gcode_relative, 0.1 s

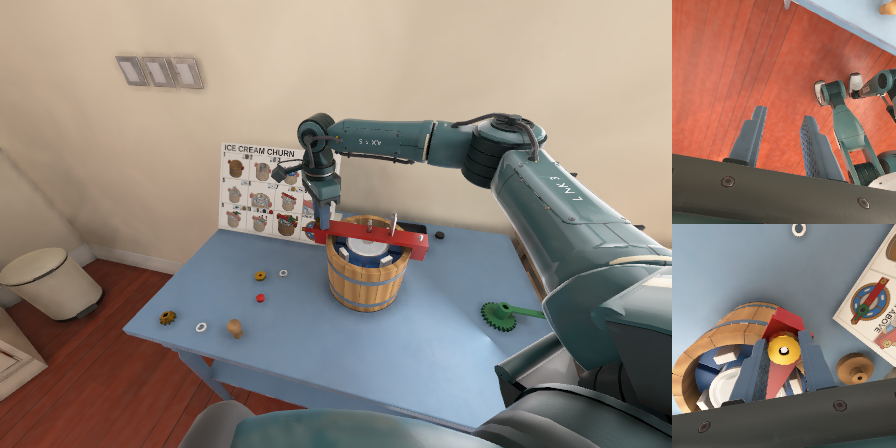R 546 -181 202, 0 1 -100, 100 5 0, 29. L 387 331 331, 0 0 -100, -44 -90 0, 34. Base. Head -23 39. Camera 108 -34 561, 72 -30 -63, -39 -92 0

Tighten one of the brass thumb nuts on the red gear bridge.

T1 G91 G1 X0.0 Y0.0 Z0.0 A0.0 B0.0 C-0.2 S42.9
